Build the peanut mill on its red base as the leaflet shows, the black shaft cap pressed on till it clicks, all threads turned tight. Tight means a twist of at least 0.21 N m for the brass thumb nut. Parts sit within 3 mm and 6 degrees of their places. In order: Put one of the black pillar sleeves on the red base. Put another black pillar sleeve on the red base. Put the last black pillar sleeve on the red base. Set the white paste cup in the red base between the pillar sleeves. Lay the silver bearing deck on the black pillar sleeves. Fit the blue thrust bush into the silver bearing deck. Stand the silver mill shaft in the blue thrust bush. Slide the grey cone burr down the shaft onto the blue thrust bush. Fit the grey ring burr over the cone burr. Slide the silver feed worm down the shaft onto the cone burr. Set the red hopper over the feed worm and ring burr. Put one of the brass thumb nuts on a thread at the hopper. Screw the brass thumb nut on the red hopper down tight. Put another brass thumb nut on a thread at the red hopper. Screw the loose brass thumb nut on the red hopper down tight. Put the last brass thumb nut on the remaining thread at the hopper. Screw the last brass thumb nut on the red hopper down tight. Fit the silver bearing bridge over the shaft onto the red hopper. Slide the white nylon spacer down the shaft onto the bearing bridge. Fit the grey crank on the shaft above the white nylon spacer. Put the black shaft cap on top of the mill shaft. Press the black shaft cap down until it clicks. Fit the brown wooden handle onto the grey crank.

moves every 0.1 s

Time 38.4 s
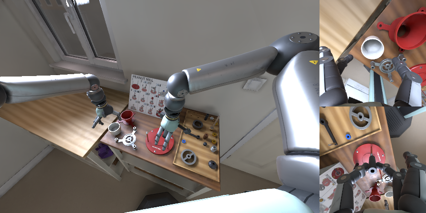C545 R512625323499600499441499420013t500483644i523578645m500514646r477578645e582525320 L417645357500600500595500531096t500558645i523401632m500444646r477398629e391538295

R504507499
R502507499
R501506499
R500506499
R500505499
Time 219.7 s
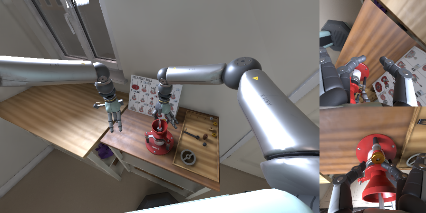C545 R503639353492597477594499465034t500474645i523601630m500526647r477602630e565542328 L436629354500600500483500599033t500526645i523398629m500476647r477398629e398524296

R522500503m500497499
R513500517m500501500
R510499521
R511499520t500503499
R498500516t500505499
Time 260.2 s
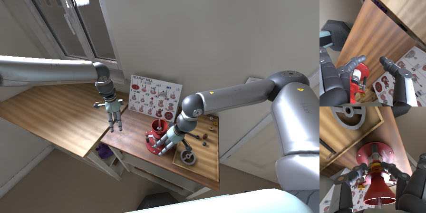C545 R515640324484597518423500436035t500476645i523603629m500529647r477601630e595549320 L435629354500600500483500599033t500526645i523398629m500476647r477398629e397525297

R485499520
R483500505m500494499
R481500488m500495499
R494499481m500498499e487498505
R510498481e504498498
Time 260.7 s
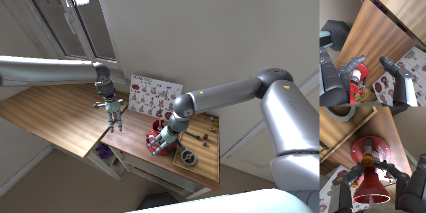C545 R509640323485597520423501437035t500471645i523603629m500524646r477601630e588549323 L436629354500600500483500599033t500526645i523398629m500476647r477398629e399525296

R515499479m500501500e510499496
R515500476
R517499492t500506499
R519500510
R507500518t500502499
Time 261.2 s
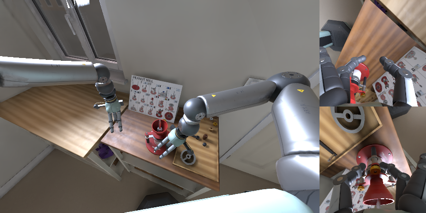C545 R518640321485597519422500437033t500474645i523603629m500525646r477601630e597549320 L435630354500600500483500599033t500526645i523398629m500476647r477398629e398525297

R491499517
R485499518t500499500
R485499519t500499500m500495499
R483499504m500493499
R481499487
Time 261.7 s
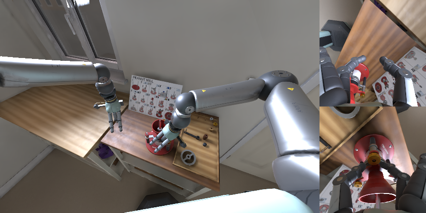C545 R510640326485597519422500437033t500474645i523603629m500525646r477601630e591550321 L435630354500600500483500599033t500526645i523398629m500476647r477398629e398525296

R494499480m500499500
R510499481
R516500479e512498495
R514500476t500505499
R510498487t500506499
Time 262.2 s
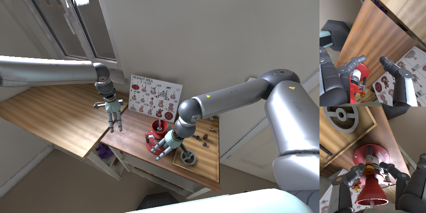C545 R514640317484597519423500437034t500472645i523603629m500524646r477601630e591548322 L435629354500600500483500599033t500526645i523398629m500476647r477398629e398525296

R507499501
R501501510t500501500
R495501514500499500500m500501500
R494500511500494500500
R497499505500489500500t500499500
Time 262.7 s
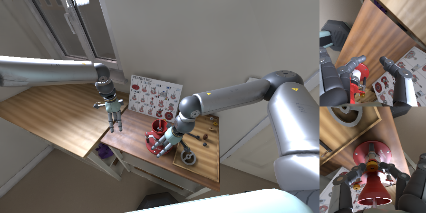C545 R513640322484597518427500432033t500474645i523603629m500525646r477601630e594549320 L435629354500600500483500599033t500526645i523398629m500476647r477398629e398525296

R499498501501485500500
R500499500501483500500t500498500m500501500
R501499499500483500500
R500499500500482500500m500501500
R500500500501482500500
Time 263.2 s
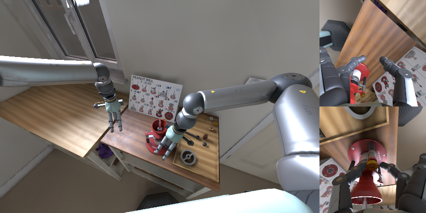C545 R513640323479597512452500412035t500472645i523603629m500526646r477601630e598550319 L435629354500600500483500599033t500526645i523398629m500476647r477398629e398525296

R500500499500483500500m500501500e506497497
R500499499500485500500
R500498499501487500500
R500499499500492500500
hold
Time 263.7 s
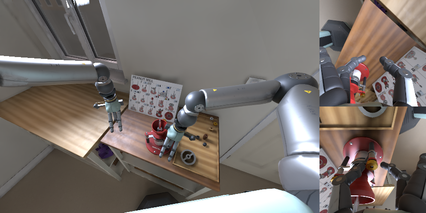C545 R513640323477597507473500404036t500472645i523603629m500526646r477601630e600549317 L435629354500600500483500599033t500526645i523398629m500476647r477398629e398525296

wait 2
Rt500503500m500497500r500501499
Rt500506500m500493500
Rt500510500m500490500
Rt500503500m500498500
Rt500507498i500497502m500489496r500500499
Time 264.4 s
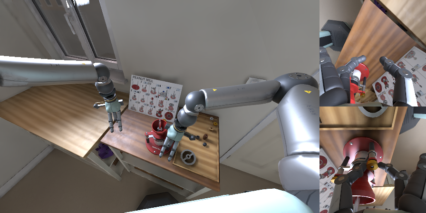C545 R513640323477597507473500404025t500477645i523603629m500520647r477601631e600549317 L435629354500600500483500599033t500526645i523398629m500476647r477398629e398525296

Rt500518492i500494505m500474487r500498502
Rt500529485i500494505m500460475r500495504
Rt500530484i500494505m500460474r500494504
R500499498500504500500t500531484i500494505m500458474r500494505
R500498497500511500500i500493505r500493505
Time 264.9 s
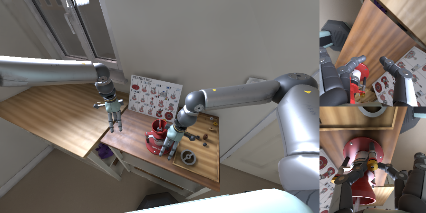C545 R513640323477597507471500404021t500479644i523595635m500518645r477593637e600549317 L435629354500600500483500599033t500526645i523398629m500476647r477398629e398525296

R500498497500516500500i500493504r500493504
R500498497500517500500i500493504r500494504
R500498497500517500500i500493504r500495503
R500499497500518500500i500493504r500494503
R500499497500518500500i500493504r500496502
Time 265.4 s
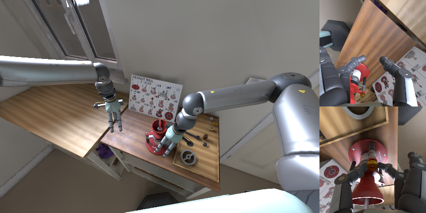C545 R513640323480597514443500418020t500479644i523585642m500517645r477585642e597550319 L435629354500600500483500599033t500526645i523398629m500476647r477398629e398525296

R500498497500518500500i500493503r500497501
R500499497500518500500r500497501
R500499497500518500500e487497506
R500499497500519500500i500499501r500496502e486493506
R500499497499519500500e483488506
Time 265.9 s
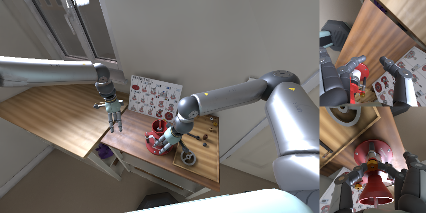C545 R513641323485597520420500440021t500479644i523578645m500518645r477580644e591549321 L435630354500600500483500599033t500526645i523398629m500476647r477398629e398525296

R500499497499519500500e483485505
R499499497500518500500
R499499497500518500500e481486505
R499499498500519500500
R500499498500515500500e485491503
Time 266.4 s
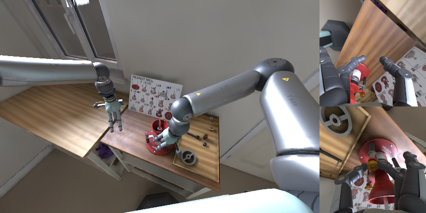C545 R513640323492597524405500468021t500479644i523578645m500518645r477578645e582541324 L435629354500600500483500599033t500526645i523398629m500476647r477398629e398525296

R500499498500508500500
hold
hold
hold
Rt500516494m500476490
Rt500499500m500499500
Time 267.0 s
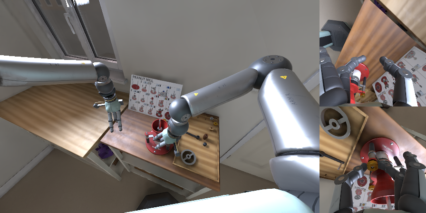C545 R513640323494597524404500473022t500478644i523578645m500518645r477578645e580539324 L435629354500600500483500599033t500526645i523398629m500476647r477398629e398524296

Rm500500501
R500499498500502500500m500501500
Rt500500499
Rm500501499
Rt500496500i500502499m500505500r500502499
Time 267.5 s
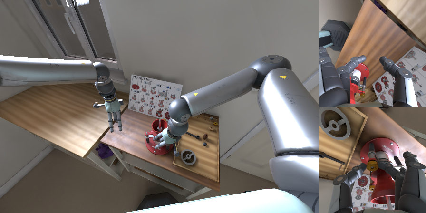C545 R513639323494597524403500475027t500476644i523578645m500520645r477578645e580539325 L435629354500600500483500599033t500526645i523398629m500476647r477398629e398524296

Rt500493500i500513493m500509500r500513493
Rt500492501i500516491m500508501r500514492
Rt500496501i500516491m500505501r500514492
R501500499i500512491r500513491
Ri500509493r500511491
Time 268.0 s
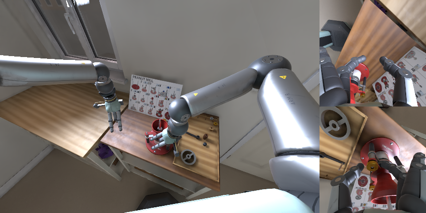C545 R513640323494597524403500475041t500469645i523596635m500528646r477596635e580539325 L435629354500600500483500599033t500526645i523398629m500476647r477398629e398524296

Ri500507494r500508493
Ri500507494
Ri500504496r500503498
hold
hold
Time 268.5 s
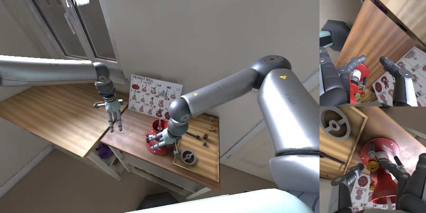C545 R513640323494597524403500475041t500469645i523602630m500529646r477603629e580539325 L435629354500600500483500599033t500526645i523398629m500476647r477398629e398524296

R500491499
R501481499e502480496
R507468502499498500500e512466489
R516461506499494499500e528469483
R529469514498490499500e547484477
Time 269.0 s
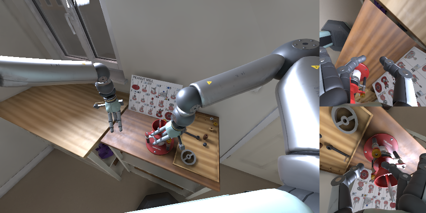C545 R518626325494597523405501469041t500469645i523603629m500529646r477602629e586528320 L436629354500600500483500599033t500526645i523398629m500476647r477398629e399525296

R541484520497487499500e557500473
R547495524497486499500e556509471
R548502524497485499500e547513472
R548505524498484498500e540513473
R546504523498485497500
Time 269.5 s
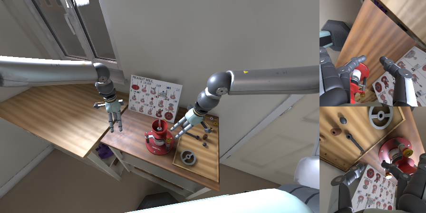C545 R543626338490599514417500445041t500469645i523603629m500529646r477602629e613532304 L435629354500600500483500599033t500526645i523398629m500476647r477398629e398525296

R547504523498485497500
R546504524498484497500
R548505524498484497500
R548505524499484496500
R547505524499484496500
